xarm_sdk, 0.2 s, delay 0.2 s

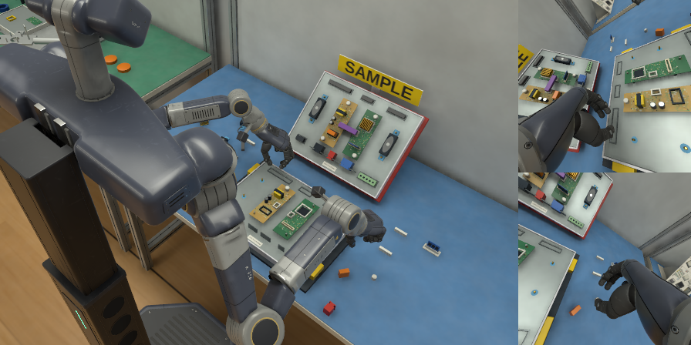R 417 -403 952, 0 0 -100, 98 -21 0, 25, tips 15 27 124, 24 67 125, 6 67 125, -10 40 66, -21 39 59. L 529 -38 905, -1 -2 -100, -51 86 -1, 22, tips 15 -28 124, 23 -65 125, 6 -65 124, -10 -40 65, -21 -39 59. Base. Camera -307 -677 1978, 52 44 -73, 65 -76 1
right.set_servo_cartesian([417.1, -403.3, 952.5, 179.8, -0.1, 77.7])
right.set_gripper_position(222)
right.move_thumb(15.4, 26.8, 124.4)
right.move_index(23.9, 66.9, 124.9)
right.move_middle(6.2, 66.9, 124.9)
right.move_ring(-9.8, 40.1, 66.2)
right.move_little(-21.0, 39.0, 59.3)
left.set_servo_cartesian([528.9, -37.7, 904.7, -179.3, -1.1, -149.3])
left.set_gripper_position(195)
left.move_thumb(15.5, -28.2, 123.6)
left.move_index(23.4, -65.3, 124.9)
left.move_middle(6.4, -65.1, 124.4)
left.move_ring(-10.0, -40.2, 65.4)
left.move_little(-21.1, -39.4, 59.2)
base.move(0.0, 0.0, 0.0)

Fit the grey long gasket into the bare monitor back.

right.set_servo_cartesian([417.2, -403.3, 952.5, 179.8, 0.0, 77.7])
right.move_thumb(15.6, 26.7, 125.0)
right.move_little(-21.6, 39.1, 59.5)
left.set_servo_cartesian([546.5, 59.4, 904.9, -179.7, -0.8, -131.7])
left.set_gripper_position(216)
left.move_thumb(14.5, -26.9, 124.4)
left.move_index(23.4, -65.9, 125.9)
left.move_middle(6.4, -66.8, 125.3)
left.move_ring(-10.0, -40.2, 66.4)
left.move_little(-20.7, -39.4, 59.7)
base.move(0.2, 0.0, 0.0)
